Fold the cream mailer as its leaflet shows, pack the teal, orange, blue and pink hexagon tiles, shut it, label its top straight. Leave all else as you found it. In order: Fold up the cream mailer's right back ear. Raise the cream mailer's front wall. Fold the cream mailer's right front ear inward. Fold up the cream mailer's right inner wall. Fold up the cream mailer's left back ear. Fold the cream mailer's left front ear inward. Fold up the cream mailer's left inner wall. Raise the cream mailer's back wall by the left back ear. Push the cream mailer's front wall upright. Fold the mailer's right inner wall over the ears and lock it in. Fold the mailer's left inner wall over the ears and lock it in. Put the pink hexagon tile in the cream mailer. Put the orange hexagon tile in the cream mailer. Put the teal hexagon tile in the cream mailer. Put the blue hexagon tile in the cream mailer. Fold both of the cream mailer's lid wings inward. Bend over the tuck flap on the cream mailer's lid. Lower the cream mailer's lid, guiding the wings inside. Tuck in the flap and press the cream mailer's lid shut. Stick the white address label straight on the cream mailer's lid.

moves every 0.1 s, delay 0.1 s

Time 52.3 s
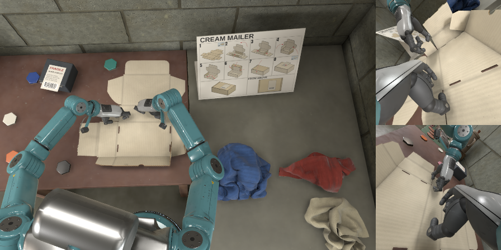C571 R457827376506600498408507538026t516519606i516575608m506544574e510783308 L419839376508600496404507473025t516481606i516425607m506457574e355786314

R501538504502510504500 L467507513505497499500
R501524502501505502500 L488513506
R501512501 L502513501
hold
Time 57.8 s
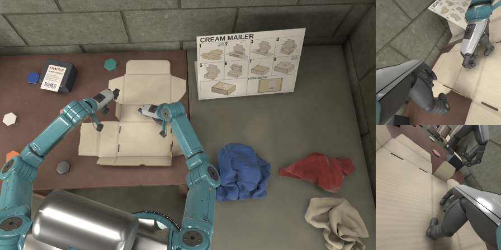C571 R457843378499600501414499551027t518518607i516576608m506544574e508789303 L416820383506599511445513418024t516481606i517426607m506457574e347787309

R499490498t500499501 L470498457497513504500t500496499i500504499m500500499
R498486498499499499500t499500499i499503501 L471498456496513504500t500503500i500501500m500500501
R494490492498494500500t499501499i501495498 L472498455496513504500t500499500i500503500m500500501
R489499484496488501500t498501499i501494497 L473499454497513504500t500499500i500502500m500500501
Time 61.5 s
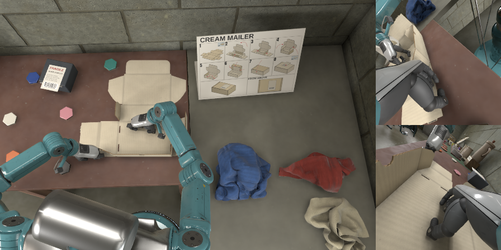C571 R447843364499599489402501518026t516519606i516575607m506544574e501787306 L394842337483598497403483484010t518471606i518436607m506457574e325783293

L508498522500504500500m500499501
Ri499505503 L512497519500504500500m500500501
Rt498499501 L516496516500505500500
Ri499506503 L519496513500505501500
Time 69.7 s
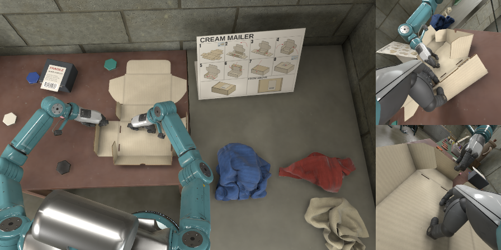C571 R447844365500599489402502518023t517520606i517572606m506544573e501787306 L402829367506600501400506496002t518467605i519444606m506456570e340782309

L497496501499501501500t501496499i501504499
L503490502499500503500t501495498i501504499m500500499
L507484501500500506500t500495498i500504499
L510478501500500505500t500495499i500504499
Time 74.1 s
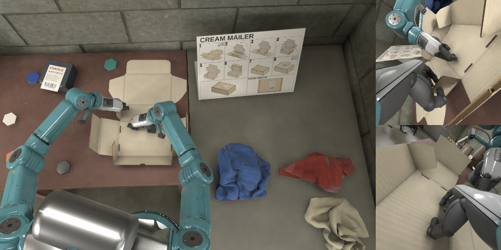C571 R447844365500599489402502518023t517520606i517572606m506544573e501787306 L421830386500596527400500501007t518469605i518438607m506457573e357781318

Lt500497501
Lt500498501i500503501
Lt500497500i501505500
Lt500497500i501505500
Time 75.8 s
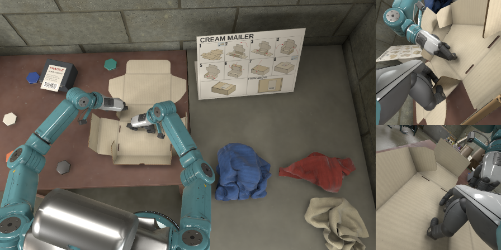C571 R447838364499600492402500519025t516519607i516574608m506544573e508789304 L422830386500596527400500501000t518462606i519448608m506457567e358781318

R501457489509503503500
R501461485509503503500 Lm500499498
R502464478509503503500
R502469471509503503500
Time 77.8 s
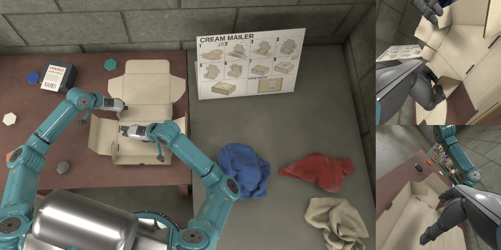C571 R448811349492598516404488525096t515488623i521605624m504606626e524793293 L422830386500596527400500501000t518462606i519448608m507456563e358781318

R497501489502499502500t500510501i500488501m500492499
R494503478503497504500t500514501i500485501m500489500
R493503472504496505500t500513500i500488500m500488500
R493503472504496505500t500512500i500488500m500488500
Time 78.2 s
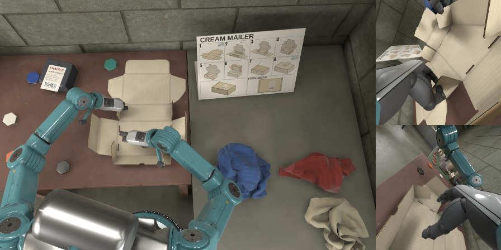C571 R446812341487597520404482521075t516502624i521589625m504595625e527796288 L422830386500596527400500501000t518462606i519448608m507456563e358781318

R493503472504496504500t500513500i500488500m500488500
R492503472504496504500t500513500i500490500m500488500
R492504472505497505500t500505500i500495500m500488500
R492504472505497505500t500503500i500497500m500495500
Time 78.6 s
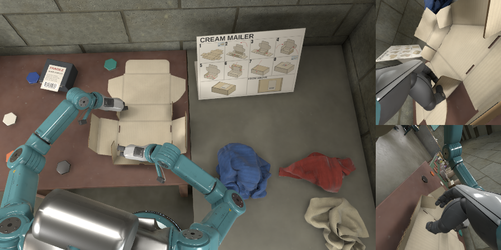C571 R442813329479594526404475515047t515516624i521577625m504579625e530800278 L422830386500596527400500501000t518462605i519448608m507456563e358781318

R493505473504496504500t500503500m500496500
R491508476504496504500t500502500i500498500m500499500
R490516483504496504500t500510499i500492499m500496499
R489523491504496505500t500502500i500499500m500499500
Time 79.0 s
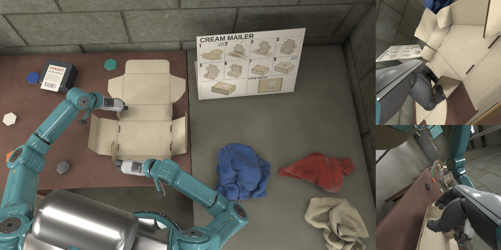C571 R438817319472591531405468507040t515519624i521573625m504575625e531803269 L422830386500596527400500501000t518462606i519448608m507456563e358781318

R489527499504497505500t500499500i500502500
R489529503504497504500
R489529504505496504500
R490527506505496504500
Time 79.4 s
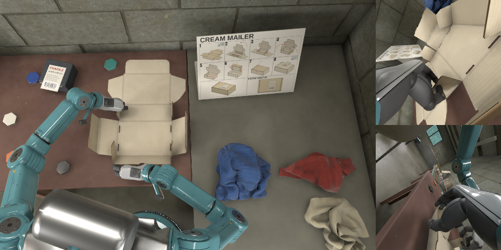C571 R433829320464587535408462500041t515519624i521575625m504575625e531805266 L422830386500596527400500501000t518462605i519448608m507456563e358781318

R494516514503498503500e495501506
R498504522 L500500500501500500500
R500499526 L499498495504499500500e489500496
R500498526 L499495489507499500500e481503491
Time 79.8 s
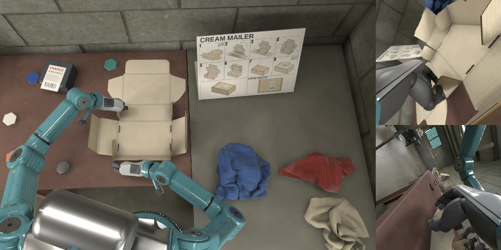C571 R431833328461585536409459497041t515519624i521575625m504575625e529804270 L422830386500595530400499501000t518462606i519448608m507456563e356781318

R500498516 L500494485508500500500e479505488
L501496484509500500500
L501497483509500499500
L500498482508500499500t502484491i504517487m500499499
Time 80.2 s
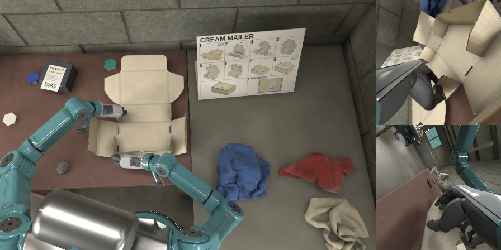C571 R431832331461585536409459497041t515519624i521575625m505575625e528804273 L422828380500591542400500500000t517462606i519448608m507456563e348783312

L500500482508501500500
Rm498501501 L500502482508501500500
L501505481508500500500
L500507481508500500500
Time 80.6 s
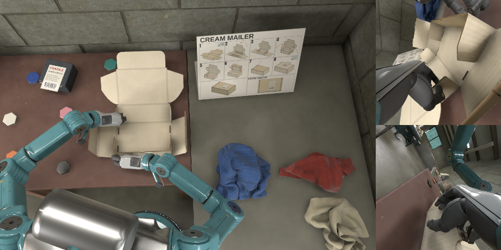C571 R431832331461585536409459497041t515519624i521575625m505574625e528804273 L422827374500584554400500500000t517462606i519448608m507455562e342786306

L500510483508500501500
Rm498502500 L499512484508500501500
L499514485508500500500
L499516486508500500500
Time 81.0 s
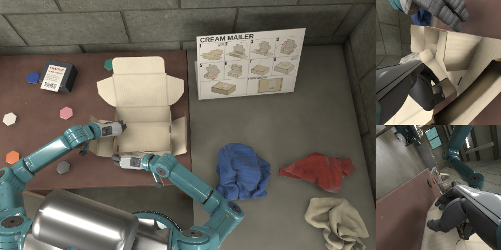C571 R431832331461585536409459497042t515519624i521575625m504575625e528804273 L422829367500577564400501500000t516462606i519448608m507455562e338791299

L498517488508500501500
L498518490508500501500
L500515493509500501500
Rm500500501 L502513496509500501500
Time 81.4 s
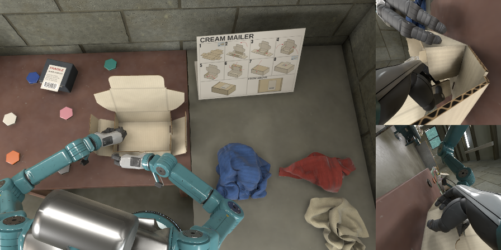C571 R431832332461585536409460497042t515519624i521575625m503576625e528804274 L422833363501567574400500500000t515462606i519448608m507454561e338796290

L504511499509500501500
Rm501499500 L504510499508500500500
L502508499505500500500
hold
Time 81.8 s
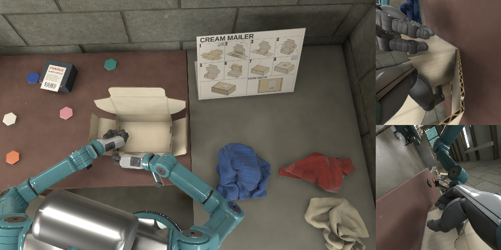C571 R431832332461585536409459497042t515519624i521575625m504576626e528804273 L423834363501557582400500501000t515462606i519449609m507454562e340800285

Lt505483489i504517486
hold
R503499499t500497500i500503500m500502500
R519494490499500500500t500491500i500509500m500509499
R537488482498499499500t500490500i500510500m500510500
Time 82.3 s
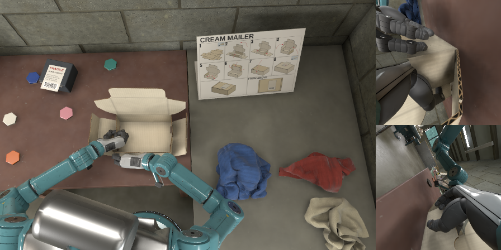C571 R432831331461585536409459497045t515517624i521577625m504577626e531803272 L423834363501557582400500501000t515462606i519449609m507454562e340800285

R545479485
R545472495498498499500
R545468502
R545467506498499499500
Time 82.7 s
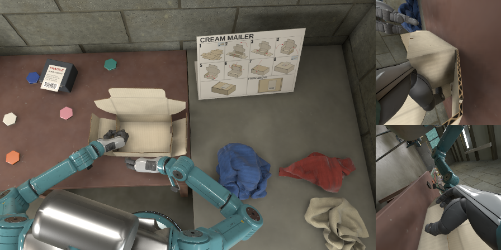C571 R451822326462586533408461497062t515509624i521585625m504585626e548791268 L423834363501557582400500501000t515463606i519449609m507454562e340800285

R545469510498499498500
R544473516
R544478524499498499500
R543482530498498499500
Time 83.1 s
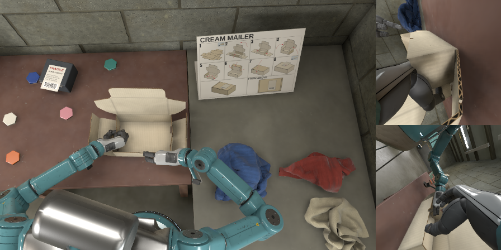C571 R471809331463588532407462496062t515508624i521585625m504586626e558779267 L423834363501557582400500501000t515463606i519449609m507454562e340800285

R543483532498499499500
R542484532498499499500
R543486533498499498500
R543490534
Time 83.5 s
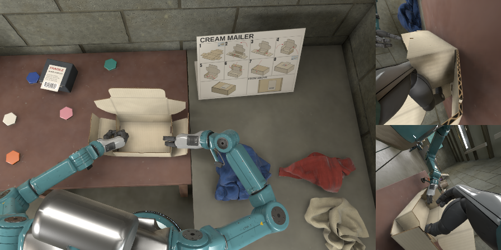C571 R489802344464589528407463495062t515508624i521585625m504586626e558775273 L423834363501557582400500501000t515463606i519449609m507454562e340800285

R542497535499499498500 Lt506482489
R540506534
R529523527498499498500
R516540518
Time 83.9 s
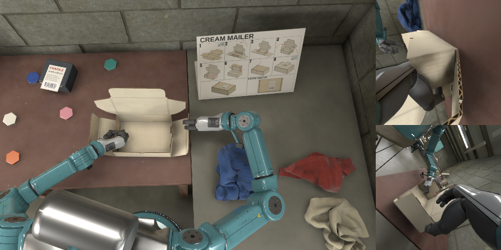C571 R505801357464590526407465494062t515508624i521585625m504586626e555774280 L423834363501557582400500501000t516462606i519449609m507454562e340800285

R503552509498499498500
R495551504
R486532501
R479510500
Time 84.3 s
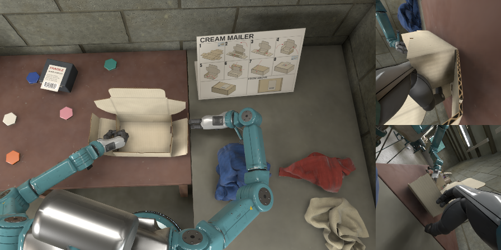C571 R507822362465591523406466493062t515508624i521585625m504586626e546781286 L423834363501557582400500501000t516463606i519449609m507454562e340800285

R474498501500499503500
R472497502500498507500e492505505
R472499502500498510500
R472502502500498510500t500504500i500497500m500497500
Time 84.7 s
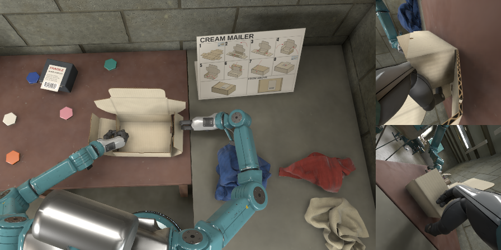C571 R498821362461589523408461492062t515508624i521585625m504586626e544783287 L423834363501557582400500501000t516463606i519449609m507454562e340800285

R473504501500497510500t500505500m500499500
R474504501500498509500t500514499i500491500m500496499
R476504501500499505500t501522497i500485499m500492499
R477505500500500500500t500498500i500499500m500498500
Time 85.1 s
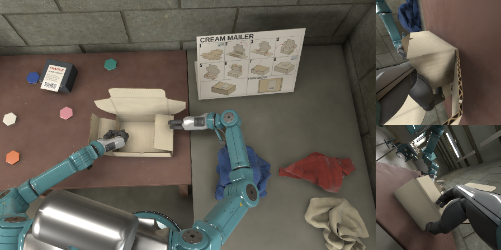C571 R484822362446581521416447489048t515518624i521580625m504582625e537788289 L423834363501557582400500501000t516463606i519449609m507454562e340800285

R475505498500502492500i500505500
R473503496500503486500i501508500
R482500497500502489500i501504500
R494500499500501496500 Lt507482489
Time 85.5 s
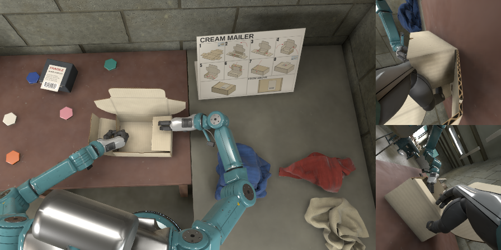C571 R474823361457587522410458491053t515514624i521582625m504581625e537788289 L423834363501557582400500501000t516462606i519449609m507454562e340800285

Rt500499500i500501501
hold
R500501500501500499500t500501500i500497500m500499500
R499504500504502495500t500504500i500498500
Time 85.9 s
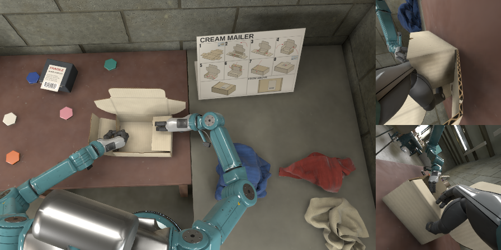C571 R474823361458588523409459491055t515513624i521584626m504581625e537788289 L423834363501557582400500501000t517463607i519449608m507454562e340800285

R498507499507503490500t500510499i500494499m500497499e510496494
R497508499509504487500t500508500i499496500m500498500
R498508500510504487500i500496500m500497500
R498509500510505488500t500504500i500496500m500497500
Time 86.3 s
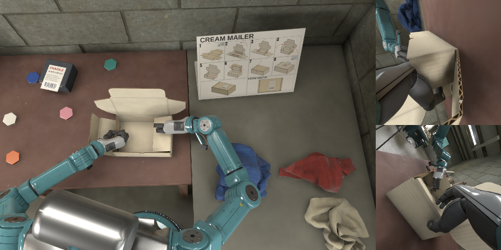C571 R474825361471590532404472492046t515519624i521581625m504579625e540787287 L423834363501557582400500501000t517463607i519449608m507454562e340800285

R499509500510506488500t500505500i500496500m500497500
R499509500510506488500i500496500m500497500
R499510501510506488500t501505499i500496500m500497500
R500509501510505491500t501505499i500495500m500497500
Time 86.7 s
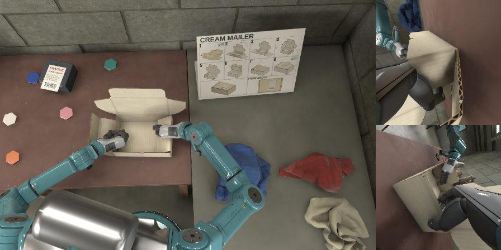C571 R474828362490588547400491497040t515522624i521577625m504575625e543786284 L423834363501557582400500501000t517463607i519449608m507454562e340800285

R501508500510503495500t500506499i500495500m500497500
R502508499510501497500t500507499i500495499m500497500
R502508499510500499500t500508499i500495499m500497500
R502508500510500500500t501509498i500495499m500497499
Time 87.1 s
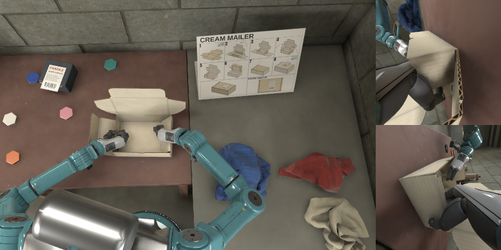C571 R475831362501580560400500502032t515525624i521573625m504572625e544789281 L423834363501557582400500501000t517463607i519449608m507454562e340800285

R502508500509500500500t501509498i500494499m500497499
R501508500506500500500t501510498i500494499m500497499
R501508501502499501500t502510498i500493499m500497500
R502507502t502511498i500493499m500497500
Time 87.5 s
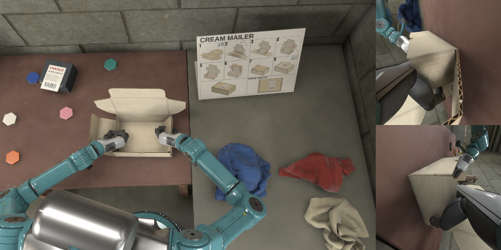C571 R476834362501572570400499502025t514529623i521570624m504567624e545791276 L423834363501557582400500501000t517463607i519449608m507454562e340800285

Rt502512497i500492499m500497500
R502504501t503513496i500491498m500497499
R503504501t503514496i500490498m500496499
R503504501t503515496i500490498m500496499
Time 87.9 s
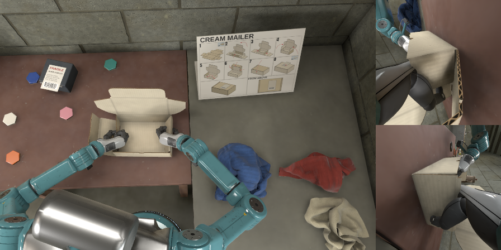C571 R476835362500572570400499501021t514531623i521568624m504565624e545790276 L423834363501557582400500501000t517463607i519449608m507454561e340800285

R504504501t503515496i500490498m500496499
R504504501t504516495i500489497m500495498
Rt504516495i499488497m500494498
R503504501t504517494i499487496m500493498
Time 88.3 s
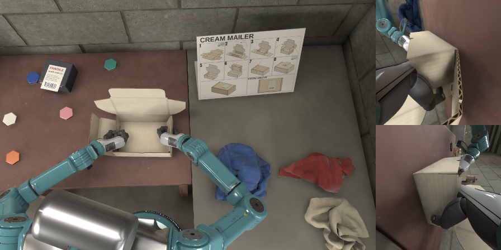C571 R477835362500572569400499501016t514534623i521566625m504564624e545790276 L423834363501557582400500501000t517463607i519449608m507454561e340800285

hold
Rt505519494i500486496m501493498
Rt505520493i500486496m501493497
Rt505521492i499485495m500492497
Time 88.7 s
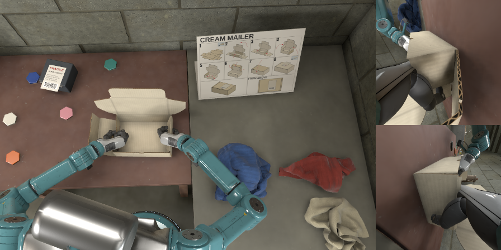C571 R477835362501572569400499502013t514535623i521564624m504563624e545790276 L423834363501557582400500501000t517463607i519449608m507454561e340800285

Rt505522492i499485495m500491497
Rt506523491i499484495
Rt506524490m501491496
hold
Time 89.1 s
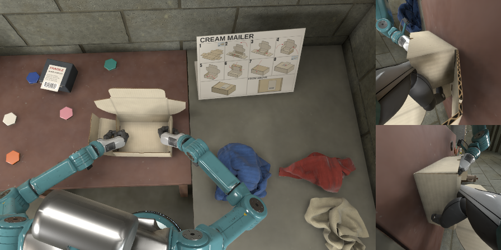C571 R477835362501572569400499502011t514536623i521562624m504561624e545790276 L423834363501557582400500501000t517463607i519449608m507454561e340800285

Rt506525489i499485494m500491496
hold
hold
hold
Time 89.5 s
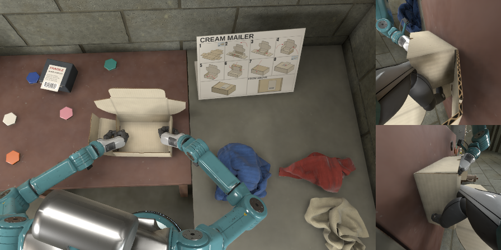C571 R477835362501572569400499502009t514537622i520561624m504560624e545790276 L423834363501557582400500501000t517463607i519449608m507454561e340800285

hold
R499502501t503513495i500493497m500496498 Lt507482489i504516487
R497502501t500499500i500500501m500500501
R496501501i500501500m500501500
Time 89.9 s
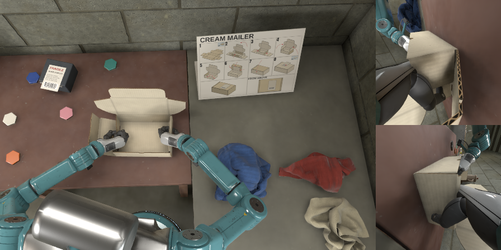C571 R477835362501572569400500502010t514536623i520561624m504560624e545790276 L423834363501557582400500501000t518463607i519449608m507454561e340800285

R496502501t500500499i500502500m500502500
R497504501t500501499i500502499m500503499
R497506501t501501499i500502500m500503500
R498509501t501495501i500507501m500506501
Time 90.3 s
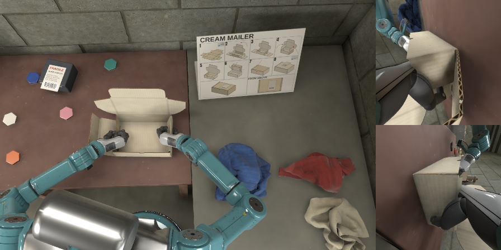C571 R476835362500572569400499501020t513530623i520565624m504563624e544791276 L423834363501557582400500501000t519463607i519449608m507454561e340800285

R498511500t502494501i501509501
R499512500t503494501i501508501m500504501
R501513500i501505500
Rt502498500i500501500m500502500
